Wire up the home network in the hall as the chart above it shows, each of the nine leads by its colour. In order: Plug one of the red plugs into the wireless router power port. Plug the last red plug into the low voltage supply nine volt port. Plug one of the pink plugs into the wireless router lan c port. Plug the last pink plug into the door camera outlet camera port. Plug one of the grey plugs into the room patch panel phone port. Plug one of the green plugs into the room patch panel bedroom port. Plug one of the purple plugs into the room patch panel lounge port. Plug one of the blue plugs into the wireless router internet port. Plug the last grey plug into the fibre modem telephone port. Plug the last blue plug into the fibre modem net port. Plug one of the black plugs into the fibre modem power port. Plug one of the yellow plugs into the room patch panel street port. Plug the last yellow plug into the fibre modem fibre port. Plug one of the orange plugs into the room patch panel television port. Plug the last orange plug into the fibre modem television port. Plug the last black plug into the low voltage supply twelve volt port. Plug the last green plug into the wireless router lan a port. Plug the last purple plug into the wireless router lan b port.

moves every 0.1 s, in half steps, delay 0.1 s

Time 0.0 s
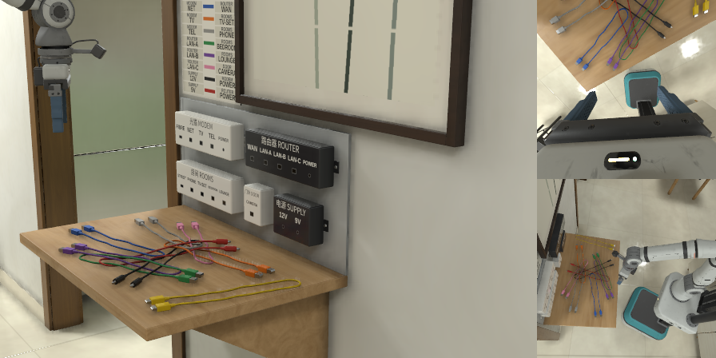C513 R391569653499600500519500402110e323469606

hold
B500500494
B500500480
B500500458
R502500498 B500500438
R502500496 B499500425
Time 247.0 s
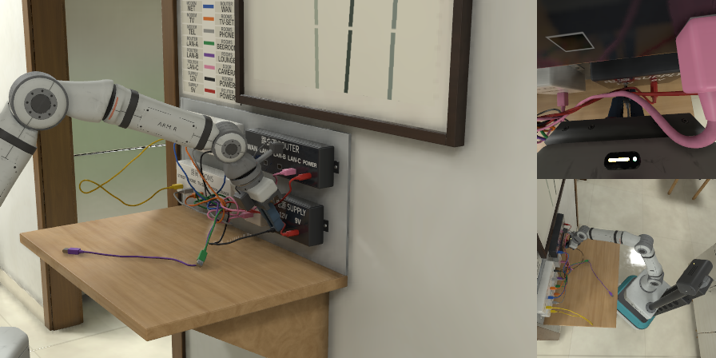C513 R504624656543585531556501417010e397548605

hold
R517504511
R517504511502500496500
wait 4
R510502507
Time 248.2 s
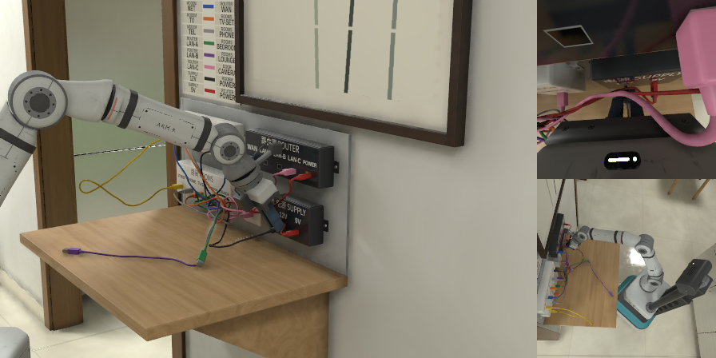C513 R504624656544584531556502417010e396548605

R500500500498500500510
R500500500498500500507
hold
hold
R498500498
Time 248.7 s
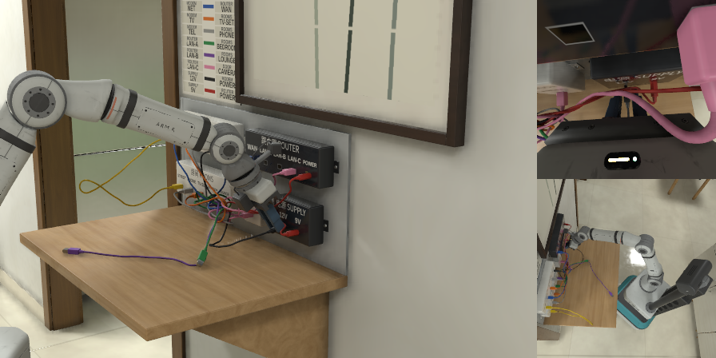C513 R504624656544584531556501417017e396547605

R490500493
R485502489
R481502485
R481502485
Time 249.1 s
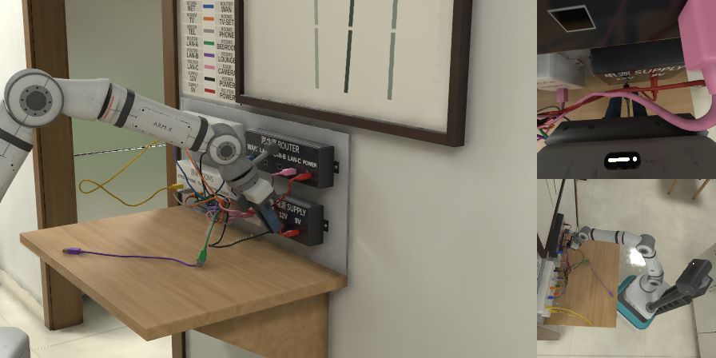C513 R502624655544584531556501417017e394546604

R483500487
R489502491
R494500496
hold
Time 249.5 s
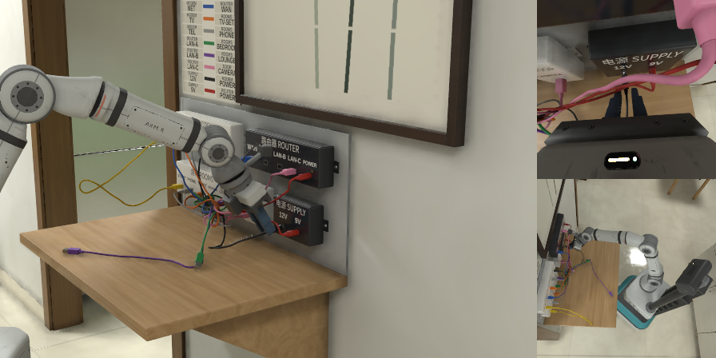C513 R499625652544584531556501417017e391545602

hold
R498502500
R498506502
R498508502
R500508502
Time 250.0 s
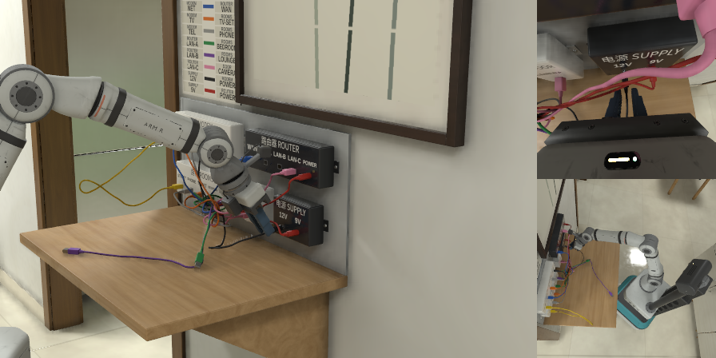C513 R499625652544584531556501417017e391544602

R500504500
hold
hold
hold
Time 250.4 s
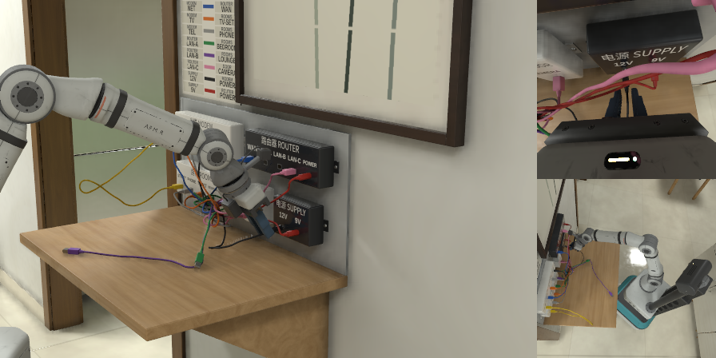C513 R499626652544584531556501417017e391545602

hold
R500498500500500500483
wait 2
R500500500
hold
